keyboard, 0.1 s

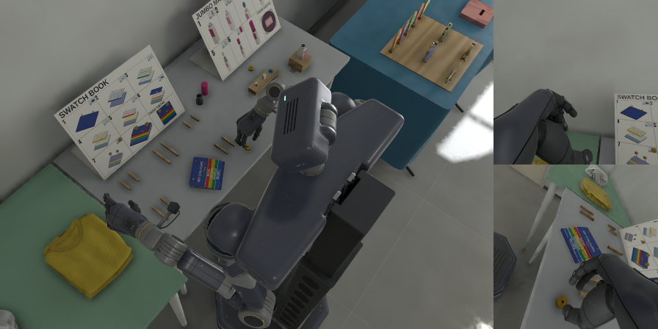R 74 1367 887, 0 100 0, -82 0 -58, 31, tips 15 24 124, 24 70 125, 6 70 126, -10 40 66, -22 39 60. L -313 1154 537, -38 57 72, 82 57 -2, 38, tips 15 -10 124, 15 -83 126, 6 -44 74, -10 -40 66, -21 -39 59. Base. Camera 2226, 4 87 50, 100 -5 0

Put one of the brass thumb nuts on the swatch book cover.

R> f2 L> x1
